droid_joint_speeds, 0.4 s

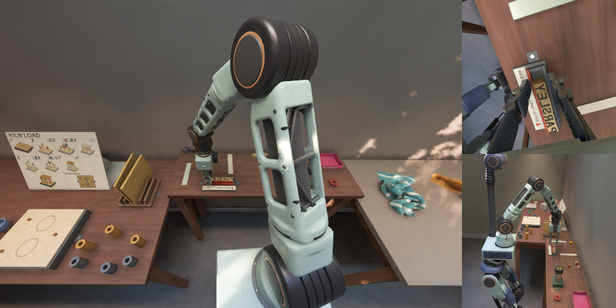R joints -13 31 18 114 -16 36 -44, 420 210 47, 0 0 -100, 100 -7 0, 34. Torso joints 383. Base. Camera 0 130 659, 68 -4 -73, -6 -100 0

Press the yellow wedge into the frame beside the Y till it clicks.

[0.05, -0.08, 0.06, -0.14, 0.07, 0.23, -0.07, 0.75, 0.000, 0.000, 0.000, 0.000]
